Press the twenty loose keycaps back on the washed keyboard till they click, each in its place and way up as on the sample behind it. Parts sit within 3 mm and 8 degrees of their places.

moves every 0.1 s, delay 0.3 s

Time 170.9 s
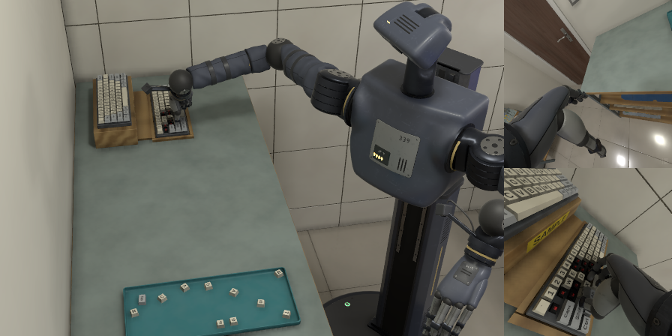C537 R438815727500600500484500599006t518532606i518562608m507544567r490541560l478540554e520754721 L593765477500600500567500574096t515512623i521394624m504394625r487393622l472396602e686741505

R510490451501486500500m500500505r500499505l501498503e503502501
R510493447500485500500t500498500m499500504r500499503l501499503
R510496447500484500500r500500502
R510498447500484499500
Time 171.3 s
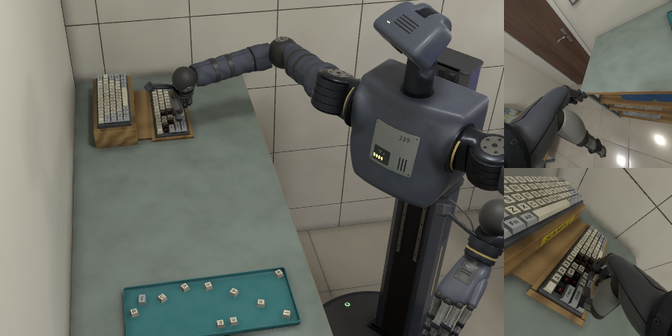C537 R440809714499600500472500596007t518531606i518563608m507544571r490541563l478539556e522754722 L593765477500600500567500574096t515512623i521394624m504394625r487393622l472396602e686741505

R510499446499484499500m500500501r500500501l500501501e488498495
R510500446499484500500e485499493
R510500447500485500500e481498491
R510500447500485499500
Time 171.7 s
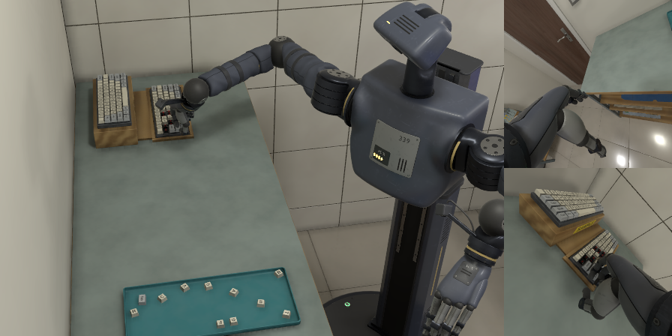C537 R445807690499600500450499586009t518530606i518564608m506544574r490540565l479539559e519752721 L593765477500600500567500574096t515512623i521394624m504394625r487393622l472396602e686741505

R510500446499484499500
R510501446499484500500
R510500447499484500500
R510500447500484500500
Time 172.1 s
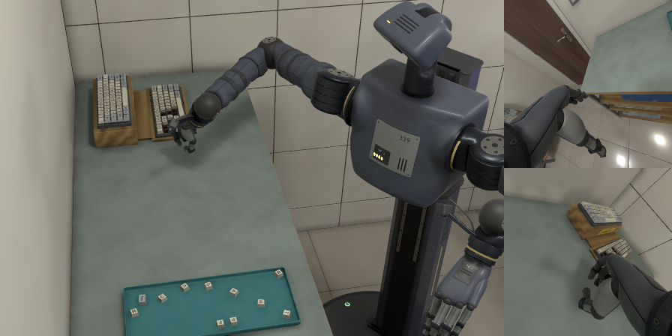C537 R450807664500600500428500570009t518530606i518564608m506543574r490540566l479539559e509750716 L593765477500600500567500574096t515512623i521394624m504394625r487393622l472396602e686741505

R510500446500485500500
R510500446499485499500
R511500446499484499500
R510499447500484500500
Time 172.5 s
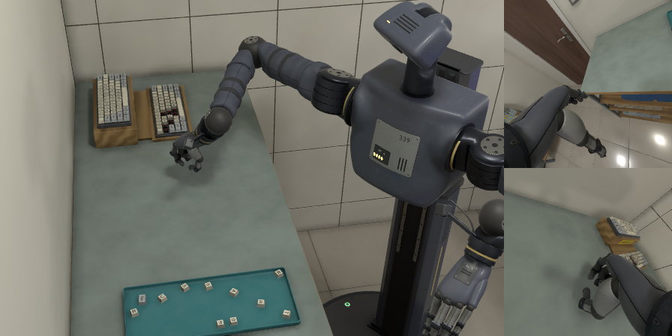C537 R454807643499600500415499553009t518530606i518564608m506543574r490540566l479539559e494745705 L593765477500600500567500574096t515512623i521394624m504394625r487393622l472396602e686741505

R510499447500484500500
R510500446499484500500e476487456
R510500446499484500500e479486454
R510499447500485500500
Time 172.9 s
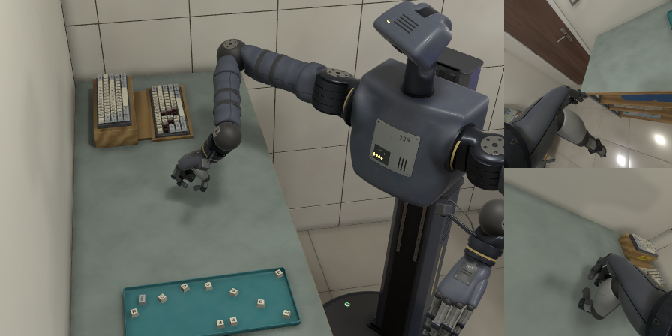C537 R458807619500600500405500532009t518530606i518564608m506543574r490540566l479539559e481740688 L593765477500600500567500574096t515512623i521394624m504394625r487393622l472396602e686741505

R510499447500485500500
R510500447499484500500
R510501447499484500500
R510502447500484500500e495494455
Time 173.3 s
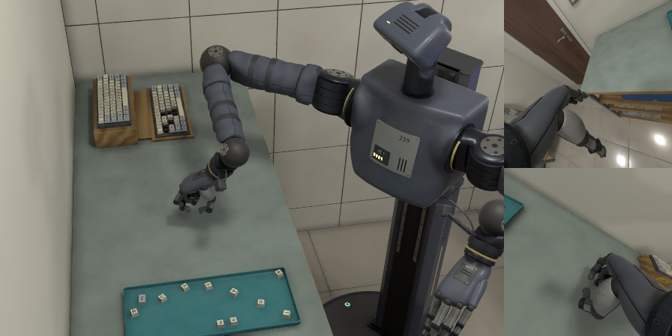C537 R463807595500600500400500508009t518530606i518564608m506543574r490540566l479539559e472735667 L593765477500600500567500574096t515512623i521394624m504394625r487393622l472396602e686741505

R510505447500485500500e497496456
R510509448499485500500e500501457
R510514451499486500500e502504460
R508515457499487500500
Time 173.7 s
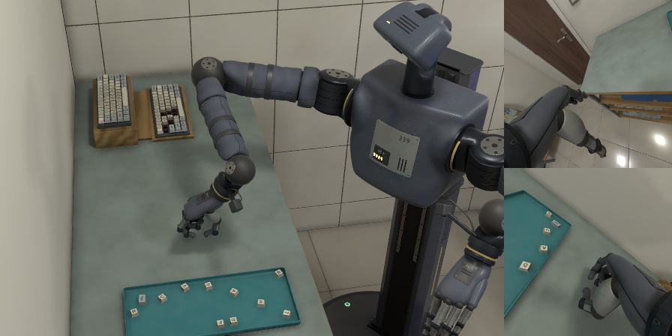C537 R467808572500600500401500484009t518530606i518564608m506543574r490540566l479539559e470733647 L593765477500600500567500574096t515512623i521394624m504394625r487393622l472396602e686741505

R506513468500490500500
R503509480499494500500
R502505491499497500500
hold
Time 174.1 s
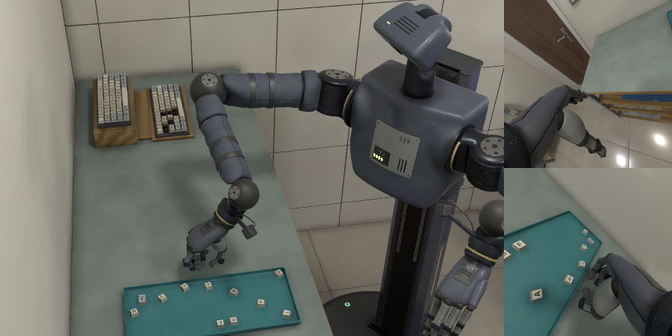C537 R472814550500600500407500463009t518530606i518564608m506543574r490540566l479539559e471736631 L593766477500600500567500574096t515512623i521394624m504394625r487393622l472396602e686742505

hold
hold
R499500500
hold
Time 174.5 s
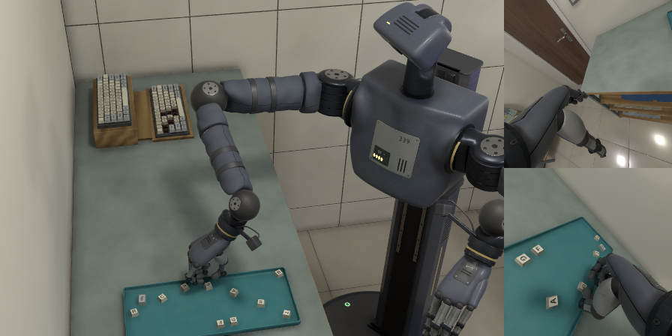C537 R472816547500600500408500460009t518530606i518564608m506543574r490540566l479539559e471737629 L593765477500600500567500574096t515512623i521394624m504394625r487393622l472396602e686742505

hold
hold
R500503500
R500507500
R500510500
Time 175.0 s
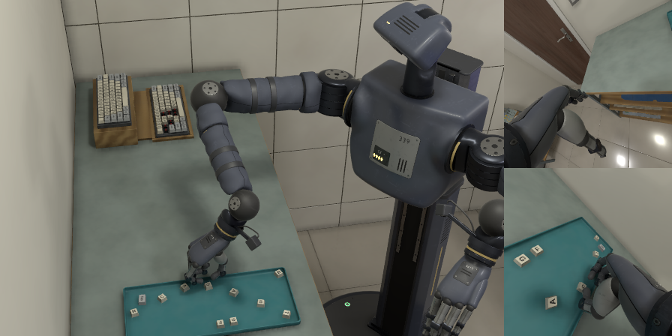C537 R472816547500600499408500460009t518530606i518564608m506543574r490540566l479539559e471737629 L593765477500600500567500574096t515512623i521394624m504394625r487393622l472396602e686742505

R500509500
R500506500
R500503500
hold
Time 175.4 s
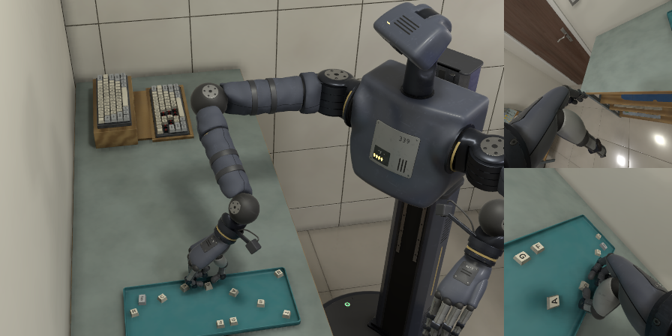C537 R472819547500600500408500461009t518530606i518564608m506543574r490540566l479539559e471739628 L593765477500600500567500574096t515512623i521394624m504394625r487393622l472396602e686742505

hold
Rt500504500i501496500
Rt500505500i501495500
Ri501495500
Ri500495500
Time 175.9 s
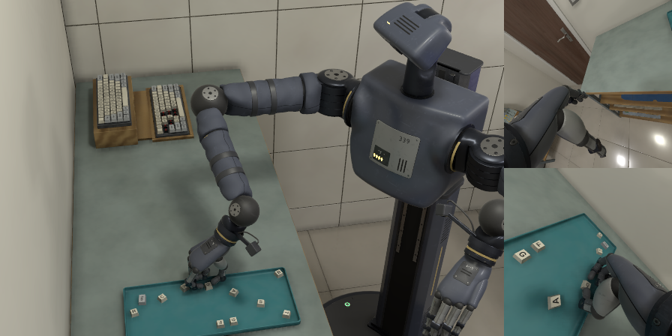C537 R472820547500600499408500461006t518532606i518562608m506543574r490540566l479539559e471739628 L593765477500600500567500574096t515512623i521394624m504394625r487393622l472396602e686742505

Rt500498499i500499499
Rt500500498i500497497m500500499r500500499l500500499
Rt500504497i501495496m500500497r500500497l501500497
hold
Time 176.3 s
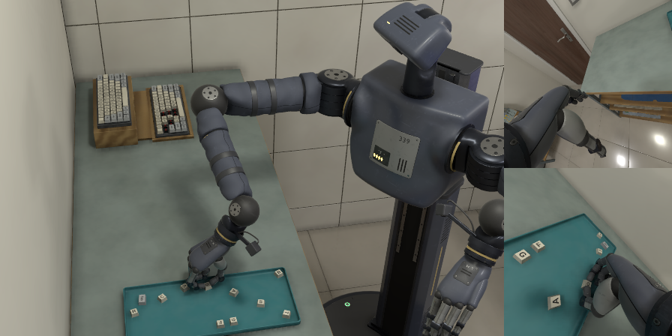C537 R472820547500600499408500460003t518533607i518559609m506544574r490540566l479539559e471739628 L593765477500600500567500574096t515512623i521394624m504394625r487393622l472396602e686742505

Rt500506498i501494498m500500497r500500497l501501497
Rm500500497r500500497
Rm500500497l500500498
Rm500500497r500500497l500500498
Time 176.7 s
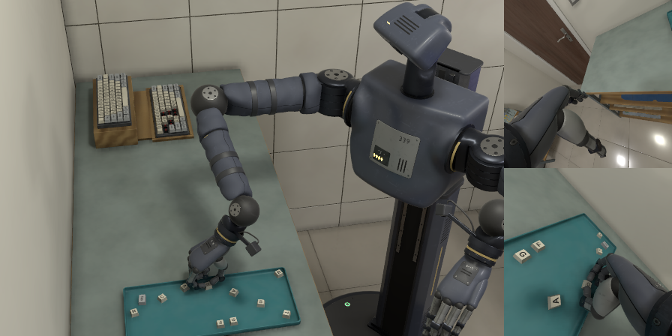C537 R472820547500600499408500460003t518533606i518559608m506544570r490540562l479540556e471739628 L593765477500600500567500574096t515512623i521394624m504394625r487393622l472396602e686742505

hold
R500499500m500500497r500501497l500501498
R500491502
R499483506m500500497r500501498l500501498
